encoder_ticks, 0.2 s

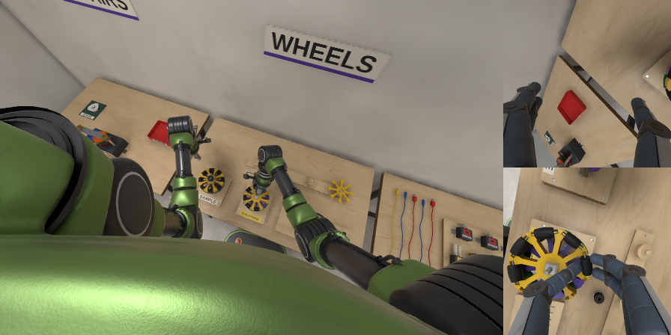R joints -36 13 70 22 -111 18, 393 78 129, 5 23 -97, 96 26 11, 11, tips 0 -16 145, 12 13 147, -12 13 146. L joints 24 0 101 0 -106 0, 488 404 217, 51 23 -83, -75 -34 -56, 126, tips 0 75 145, 12 -74 147, -12 -74 147. Torso joints 832. Base. Camera 90 17 1034, 39 11 -91, 27 -96 0
1641,2194,2840,2293,788,2255,11,0,-16,145,12,13,147,-12,13,146,2324,2043,3194,2048,842,2049,126,0,75,145,12,-74,147,-12,-74,147,832,0,0,2048

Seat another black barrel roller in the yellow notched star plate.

1643,2195,2835,2296,791,2253,0,0,-8,142,12,6,145,-12,7,144,2323,2044,3193,2048,842,2049,126,0,75,145,12,-74,147,-12,-74,147,832,0,0,2048
